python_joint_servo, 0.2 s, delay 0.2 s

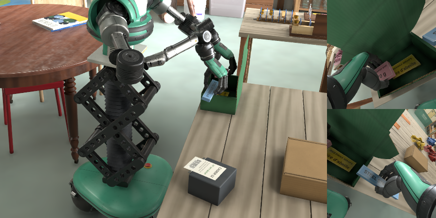R joints 61 57 -61 123 53 -86 59, 443 -173 938, -21 0 -98, 98 -1 -21, 29, tips 15 22 124, 20 66 125, 4 66 125, -12 66 122, -27 62 109. L joints 48 31 -58 120 23 -98 61, 448 54 913, -4 3 -100, -100 1 5, 47, tips 16 -14 124, 21 -76 125, 5 -76 125, -12 -76 122, -27 -72 109. Torso joints 278. Base. Camera 669 -1776 1710, -23 85 -48, 96 27 3
right.servo_j([1.067, 1.000, -1.068, 2.138, 0.932, -1.503, 1.033])
right.gripper.move(0.029)
right.move_thumb(0.015, 0.022, 0.124)
right.move_index(0.020, 0.066, 0.125)
right.move_middle(0.004, 0.066, 0.125)
right.move_ring(-0.012, 0.066, 0.122)
right.move_little(-0.027, 0.062, 0.109)
left.servo_j([0.833, 0.541, -1.006, 2.089, 0.395, -1.702, 1.069])
left.gripper.move(0.047)
left.move_thumb(0.016, -0.014, 0.124)
left.move_index(0.021, -0.076, 0.125)
left.move_middle(0.005, -0.076, 0.125)
left.move_ring(-0.012, -0.076, 0.122)
left.move_little(-0.027, -0.072, 0.109)
torso.move(0.278)
base.move(0.000, 0.000, 0.000)

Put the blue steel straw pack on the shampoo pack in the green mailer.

right.servo_j([1.068, 0.998, -1.069, 2.140, 0.931, -1.506, 1.035])
right.gripper.move(0.014)
right.move_thumb(0.016, 0.037, 0.121)
right.move_index(0.021, 0.059, 0.124)
right.move_middle(0.005, 0.062, 0.124)
right.move_ring(-0.012, 0.064, 0.121)
left.servo_j([0.852, 0.390, -1.106, 1.923, 0.280, -1.629, 1.136])
left.gripper.move(0.032)
left.move_thumb(0.015, -0.028, 0.122)
left.move_index(0.021, -0.068, 0.124)
left.move_middle(0.005, -0.071, 0.124)
left.move_ring(-0.012, -0.073, 0.122)
